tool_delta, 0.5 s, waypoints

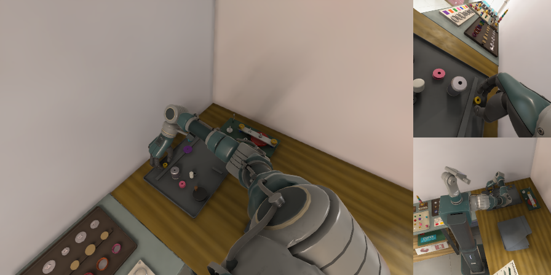R -177 652 441, -1 100 0, -71 0 -70, 28, tips 15 25 124, 24 68 125, 6 68 125, -10 40 66, -21 39 59. Base. Head -46 48. Camera 683, 0 75 67, 100 0 0

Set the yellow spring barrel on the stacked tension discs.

R499500514500500501501t500500501i500500500m500500500r500500500l499500500 B500500500
